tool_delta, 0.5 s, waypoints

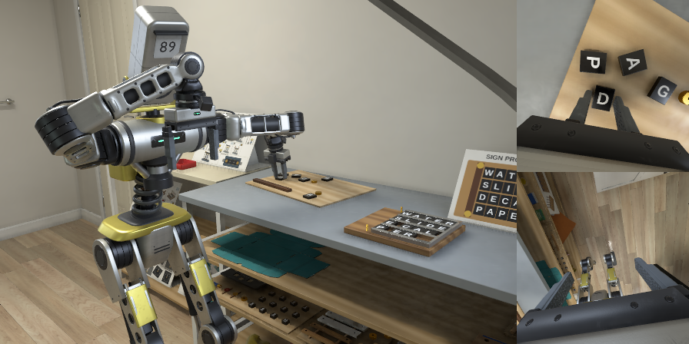R -157 212 998, 0 100 0, -70 0 -71, 110. L 80 491 1906, 13 98 15, 76 0 -65, 40. Base. Camera 519, -1 24 97, 100 4 0

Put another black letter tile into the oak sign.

R500501500500500500500 L499501505500501501500 B500500500
